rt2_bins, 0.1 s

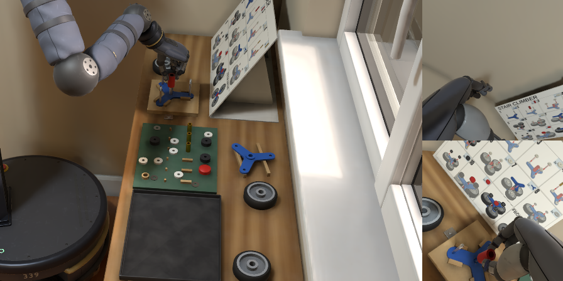R 440 -157 840, 0 1 -100, 100 8 0, 6, tips 15 31 125, 16 60 126, 7 45 62, -10 43 56, -22 42 51. L 610 -23 1314, 0 0 -100, -100 0 0, 96, tips 15 12 123, 21 -106 124, 4 -106 125, -13 -107 122, -28 -104 102. Camera 111 -1605 1815, 24 74 -63, 97 -24 8

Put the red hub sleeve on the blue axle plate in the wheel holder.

0 128 127 121 128 128 128 255 128 128 128 128 128 128 128 128 128 128 128 128 128 128 128 128 128 128 128 128 128 0 128 128 128 128 128 128 128 128 128 128 128 128 128 128 128
